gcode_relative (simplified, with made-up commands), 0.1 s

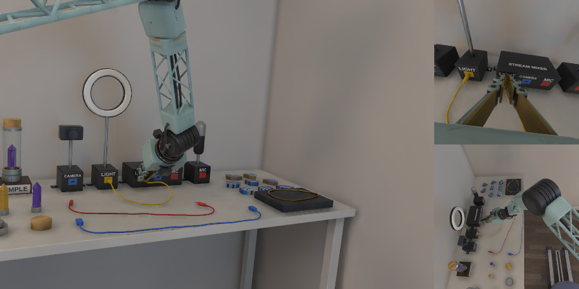R 677 867 55, 2 84 -54, 100 -1 1, 10. Base. Camera 122 -573 447, 50 85 -17, 87 -49 8

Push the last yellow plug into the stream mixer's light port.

G91 G1 X0.0 Y0.0 Z0.0 A0.0 B0.0 C0.0 S0.0
